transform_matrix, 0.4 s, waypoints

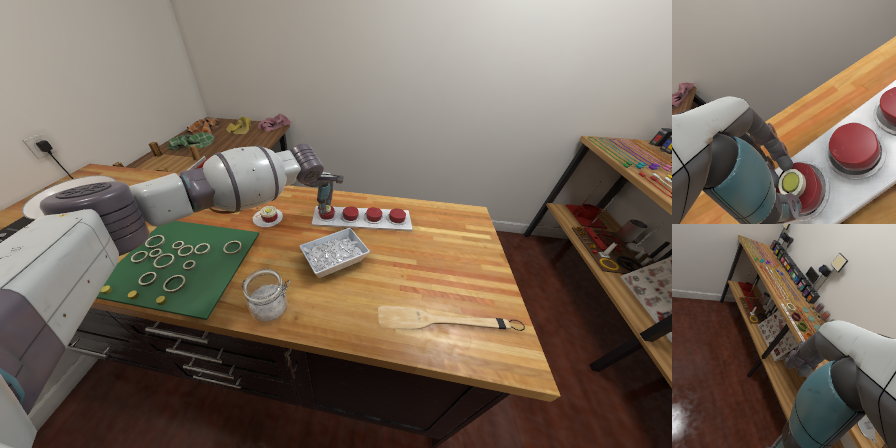R 422 -585 1307, 0 0 -100, 69 -72 0, 119, tips 21 -14 152, 30 130 154, 6 130 155. L 875 208 959, 0 0 -100, -100 -1 0, 24, tips 21 -33 153, 30 -83 154, 5 -71 155. Base. Head 12 41. Camera 148 17 1525, 74 15 -66, 20 -98 0
right matrix: 0.724 0.690 0.000 0.422 0.690 -0.724 0.000 -0.585 0.000 0.000 -1.000 1.307; gripper: 0.119; thumb: 0.021 -0.014 0.152; index: 0.030 0.130 0.154; middle: 0.006 0.130 0.155
left matrix: 0.006 -1.000 -0.003 0.875 -1.000 -0.006 -0.002 0.208 0.002 0.003 -1.000 0.959; gripper: 0.024; thumb: 0.021 -0.033 0.153; index: 0.030 -0.083 0.154; middle: 0.005 -0.071 0.155
base: 0.000 0.000 0.000
head: 0.202 0.720

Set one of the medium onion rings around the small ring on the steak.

left matrix: 0.010 -1.000 -0.003 0.874 -1.000 -0.010 -0.002 0.209 0.002 0.003 -1.000 0.976; gripper: 0.035; thumb: 0.021 -0.026 0.153; index: 0.030 -0.090 0.154; middle: 0.005 -0.081 0.155
